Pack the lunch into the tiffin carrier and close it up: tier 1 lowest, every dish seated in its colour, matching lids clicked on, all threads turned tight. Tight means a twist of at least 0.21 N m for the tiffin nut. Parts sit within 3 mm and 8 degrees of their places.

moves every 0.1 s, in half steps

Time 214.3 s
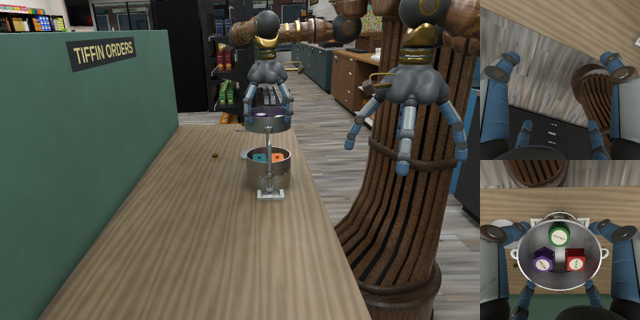C522 R520569521500600501426500432153t500413679i585500679m500586679r412500679e501508623 L586565417500600500409500541196t500610679i610500679m500390679r390500679e685524405

hold
R504518503
R505540504
R505550504
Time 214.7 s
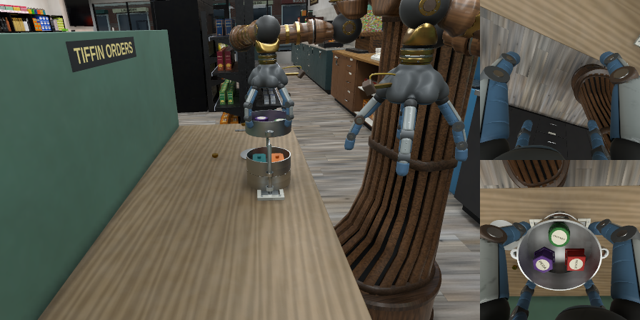C522 R520574522500600501426500432153t500413679i585500679m500586679r412500679e501511623 L586565417500600500409500541196t500610679i610500679m500390679r390500679e685524405

R502548504
R502540504e502520499
R501526502i463501497m498463497e501508497
R502512504
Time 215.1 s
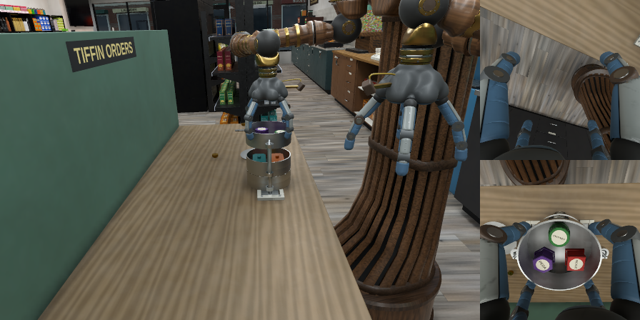C522 R520583522500600501426500432153t500413679i585500679m500586679r412500679e501516624 L585565417500600500409500541196t500610679i610500679m500390679r390500679e685524405

hold
hold
hold
R501512502
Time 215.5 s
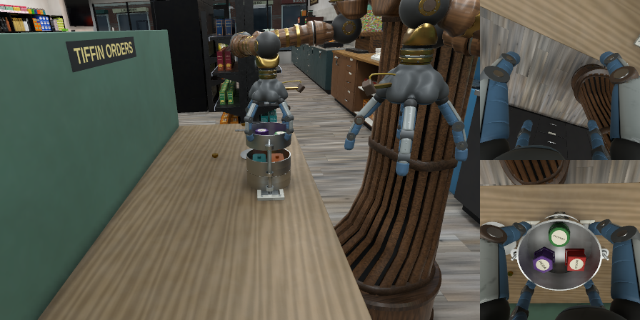C522 R520584522500600501426500432153t500414679i585500679m500586679r412500679e501516624 L586565417500600500409500541196t500610679i610500679m500390679r390500679e685524405

R501530502
R502538504
R502534504
R504526503
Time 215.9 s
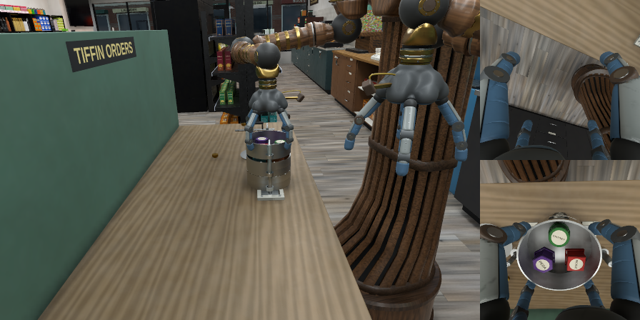C522 R520593522500600501426500432153t500414679i585500679m500586679r412500679e502521624 L585565417500600500409500541196t500610679i610500679m500390679r390500679e685524405

R502518504
R502508504
hold
hold
R501500502t500512501i481500500m499481501r519500501
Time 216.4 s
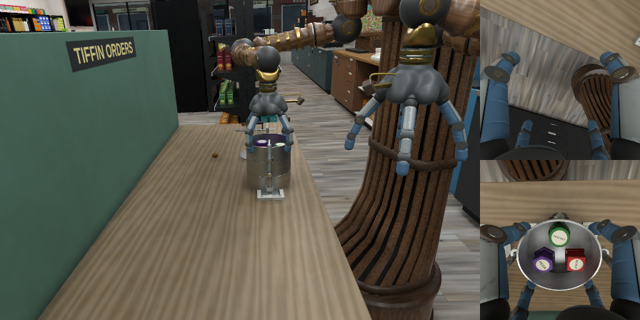C522 R520594522500600500426500432154t500413679i585500679m500587679r411500679e502523624 L586565417500600500409500541196t500610679i610500679m500390679r390500679e685524405

Rt500499500i500500501m500500501r500500501
Ri501500500m500501500r499500500
Rt500499500i501500500m500501500r499500500
Rt500499500i501500500m500501500r499500500
Rt500498500i502500500m500502500r498500500
Rt500491500i510500500m500509500r491500500
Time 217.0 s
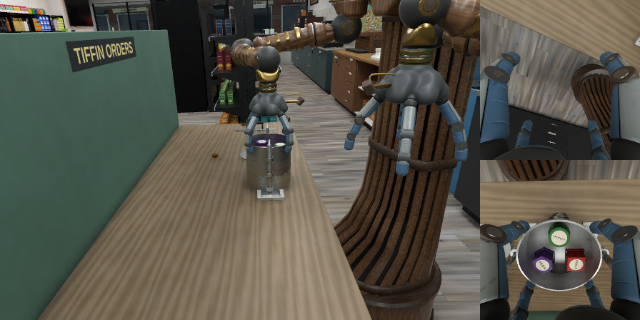C522 R520595522500600501426500432161t500410679i588500679m500590679r408500679e502523624 L586565417500600500409500541196t500610679i610500679m500390679r390500679e685524405

Rt500489500i512500500m500511500r489500500
Rt500492500m500508500r493500500
Rr499500500
hold
hold
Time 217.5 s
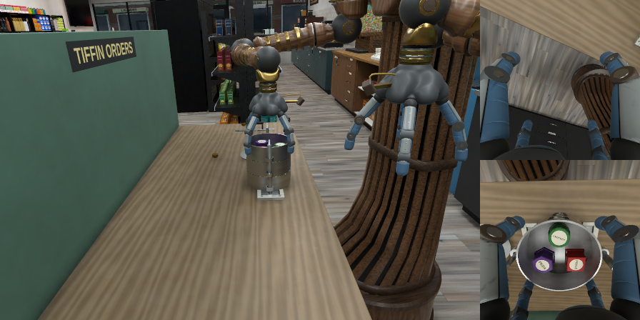C522 R520595522500600501426500432180t500400679i599500679m500599679r400500679e502523624 L586565417500600500409500541196t500610679i610500679m500390679r390500679e685524405

hold
hold
R502480504
R502456504e496470493
R501434502
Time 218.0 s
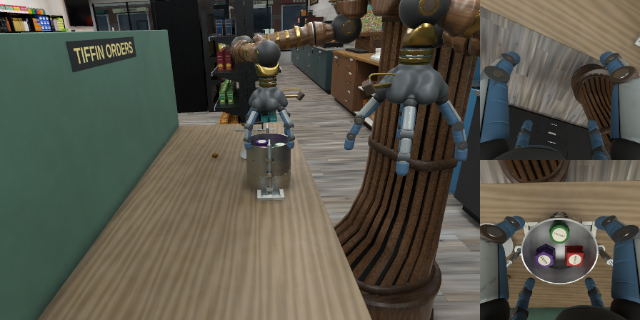C522 R520588522500600501426500432180t500400679i599500679m500599679r400500679e502520624 L586565417500600500409500541196t500610679i610500679m500390679r390500679e685524405

R503422501
R504428503
R502444504
R501468502e498478496
